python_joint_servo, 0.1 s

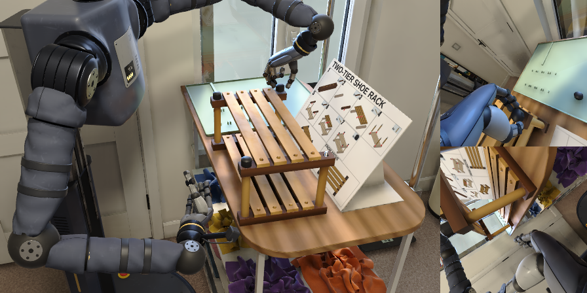R joints -14 32 -14 99 120 -79 55, 291 -99 128, -30 77 56, 24 63 -74, 96, tips 15 -12 123, 21 106 124, 4 106 125, -13 107 122, -28 104 102. L joints 98 41 -113 77 113 -109 -159, 492 321 211, 1 1 -100, 98 -22 0, 28, tips 15 -25 124, 24 -68 125, 6 -68 125, -10 -41 60, -22 -40 54. Torso joints 817. Base. Camera 461 -967 806, -11 83 -55, 99 12 -1
right.servo_j([-0.239, 0.556, -0.247, 1.724, 2.091, -1.372, 0.953])
right.gripper.move(0.096)
right.move_thumb(0.015, -0.012, 0.123)
right.move_index(0.021, 0.106, 0.124)
right.move_middle(0.004, 0.106, 0.125)
right.move_ring(-0.013, 0.107, 0.122)
right.move_little(-0.028, 0.104, 0.102)
left.servo_j([1.711, 0.722, -1.969, 1.347, 1.966, -1.903, -2.770])
left.gripper.move(0.028)
left.move_thumb(0.015, -0.025, 0.124)
left.move_index(0.024, -0.068, 0.125)
left.move_middle(0.006, -0.068, 0.125)
left.move_ring(-0.010, -0.041, 0.060)
left.move_little(-0.022, -0.040, 0.054)
torso.move(0.817)
base.move(0.000, 0.000, 0.000)

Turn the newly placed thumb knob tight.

left.servo_j([1.724, 0.727, -1.961, 1.355, 1.971, -1.920, -2.763])
left.move_thumb(0.015, -0.026, 0.124)
left.move_index(0.024, -0.067, 0.125)
left.move_ring(-0.010, -0.041, 0.063)
left.move_little(-0.022, -0.040, 0.057)
